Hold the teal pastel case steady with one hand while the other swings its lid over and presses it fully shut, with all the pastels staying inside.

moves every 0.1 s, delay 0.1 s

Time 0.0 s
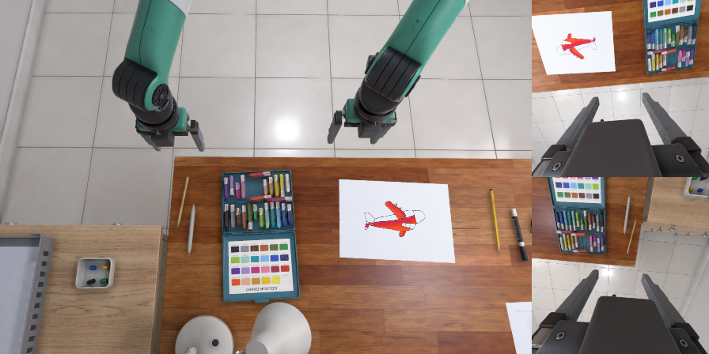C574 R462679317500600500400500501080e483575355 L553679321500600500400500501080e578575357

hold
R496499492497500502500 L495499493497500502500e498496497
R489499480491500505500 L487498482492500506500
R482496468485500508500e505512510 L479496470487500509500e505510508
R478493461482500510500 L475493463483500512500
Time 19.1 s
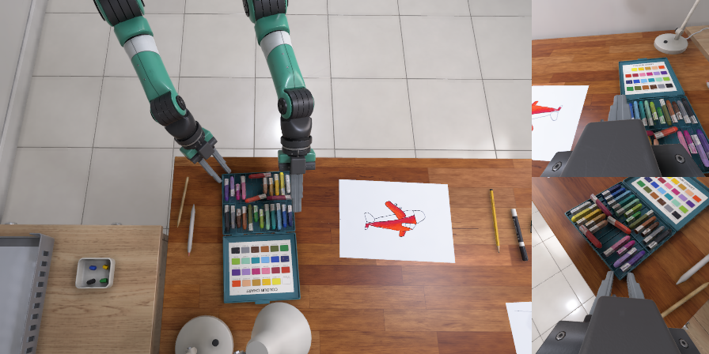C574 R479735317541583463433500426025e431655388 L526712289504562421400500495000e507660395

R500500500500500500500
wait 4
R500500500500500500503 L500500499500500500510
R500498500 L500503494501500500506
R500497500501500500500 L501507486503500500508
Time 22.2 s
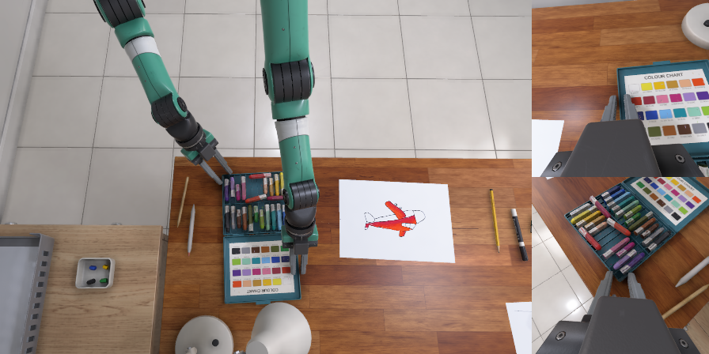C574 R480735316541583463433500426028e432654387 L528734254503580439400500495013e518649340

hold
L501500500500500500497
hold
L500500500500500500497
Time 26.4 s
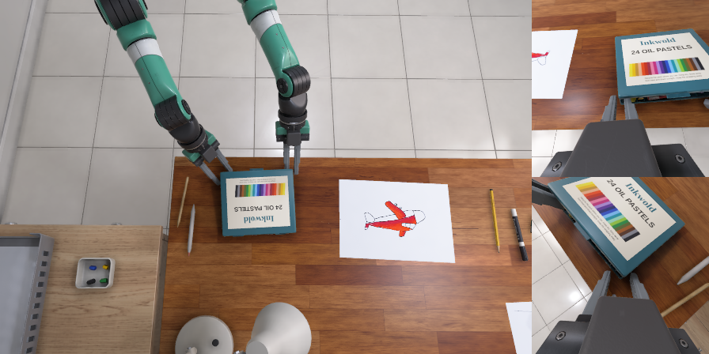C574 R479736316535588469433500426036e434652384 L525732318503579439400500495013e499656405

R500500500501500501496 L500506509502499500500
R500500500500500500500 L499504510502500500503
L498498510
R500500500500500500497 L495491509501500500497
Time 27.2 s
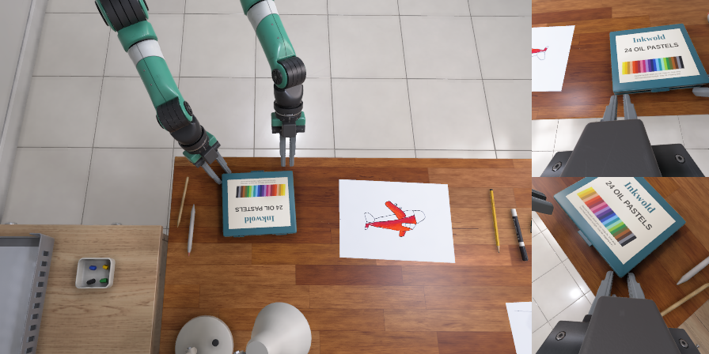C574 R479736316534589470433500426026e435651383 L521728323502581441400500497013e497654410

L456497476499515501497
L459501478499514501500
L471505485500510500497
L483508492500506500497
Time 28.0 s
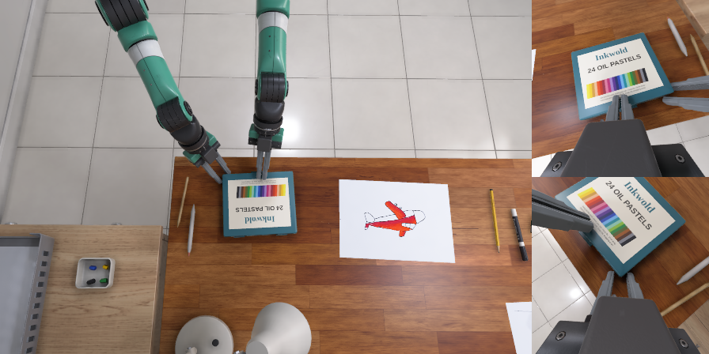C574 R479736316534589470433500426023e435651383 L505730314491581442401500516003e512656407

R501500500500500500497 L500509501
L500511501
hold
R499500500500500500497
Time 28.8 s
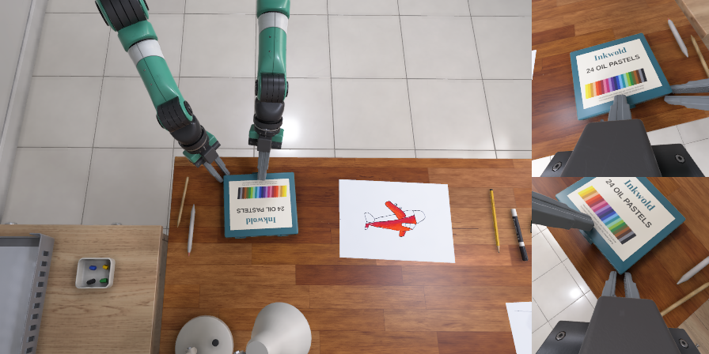C574 R479736316533589470433500426013e435651383 L505730314491580440401500516000e512656407

R501500500
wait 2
R501500500500500499526 L500510502
L500509502
R500498501499500498500 L500507502
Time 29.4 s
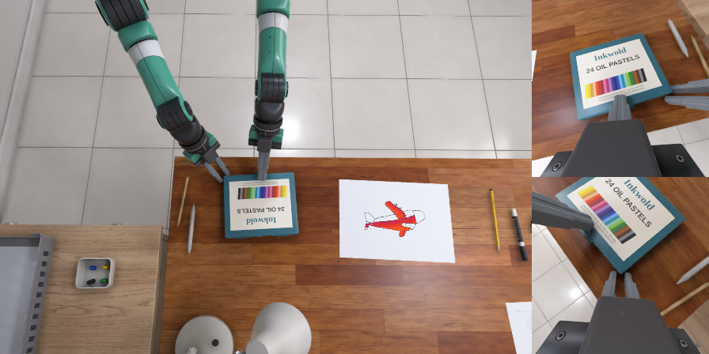C574 R479736316534589470433500426022e435651383 L505730314491580440401500516000e512656407

R497495502497500497514 L500504502
R494490505495500495500 L500502502
R491483508493501492521 L500498503501500500512
R487475512490503489500 L501491503
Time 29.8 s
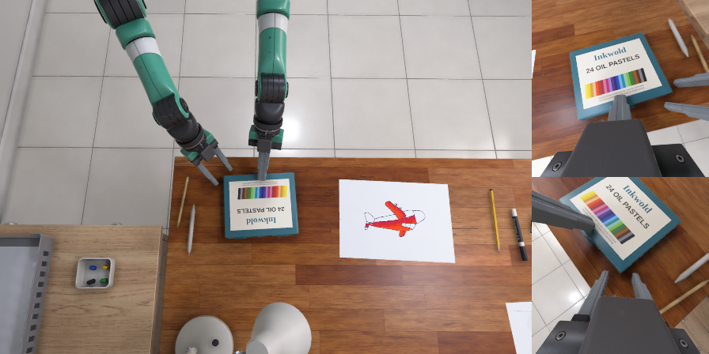C574 R478734317537587467433500426050e433653386 L505730314491580441401500516000e512657407

R483468516487505487523 L504482504499499500540
R482466517487506487500 L512471506495496501540
R484469515488506489500 L520465510491493501540
R489479510492505492500 L524465512488492501540
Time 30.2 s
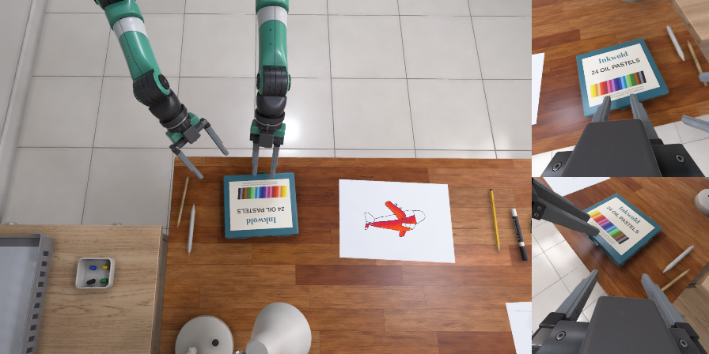C574 R473724322546576454429500429080e424660403 L507723315492579439401500514042e511655409

L523468511488493501531
L516479506492495501500
L509488502
hold
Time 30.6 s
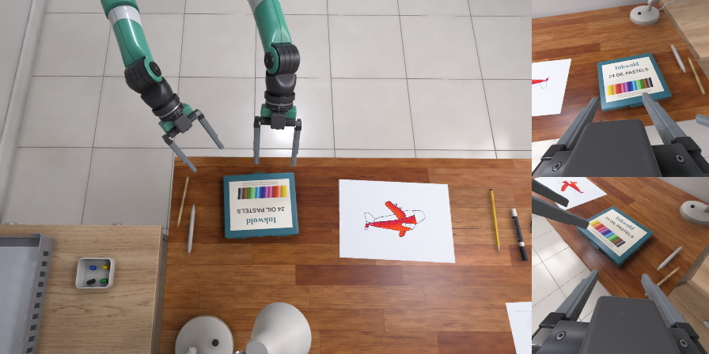C574 R471720324548571448427500432080e420661411 L513714319495571430400500506080e500651417

hold
hold
R500500500
hold
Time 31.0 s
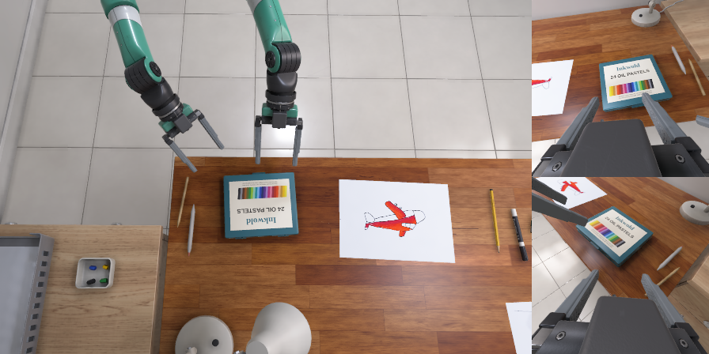C574 R471720324548571448427500432080e420661411 L514713319496571430400500506080e499650417

hold
hold
hold
hold
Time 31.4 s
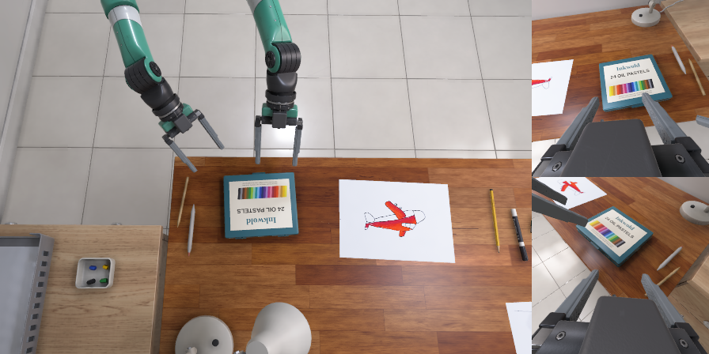C574 R471720324548571448427500432080e420661411 L514713319496571430400500506080e499650417

hold
hold
hold
hold
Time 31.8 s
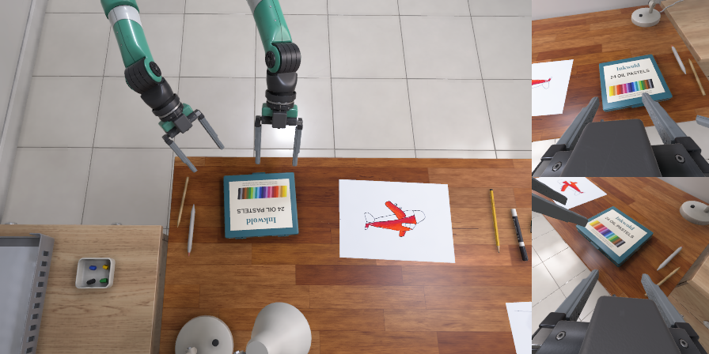C574 R471720324548571448427500432080e420661411 L514713319496571430400500506080e499650417

done
